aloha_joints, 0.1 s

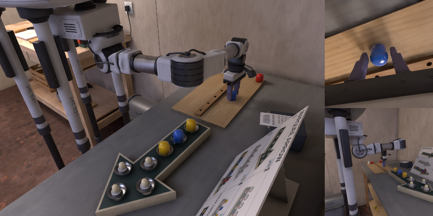R joints 18 95 -96 102 -86 83 -79, 665 275 35, 0 0 -100, -29 -96 0, 47. Torso joints 611. Base. Camera 831 -654 597, -42 72 -56, 89 46 -7
[0.311, 1.663, -1.678, 1.785, -1.501, 1.449, -1.380, 0.43, 0.611, 0.000, 0.000, 0.000]

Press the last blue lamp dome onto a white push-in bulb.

[0.315, 1.663, -1.677, 1.793, -1.508, 1.442, -1.375, 0.06, 0.611, 0.000, 0.000, 0.000]
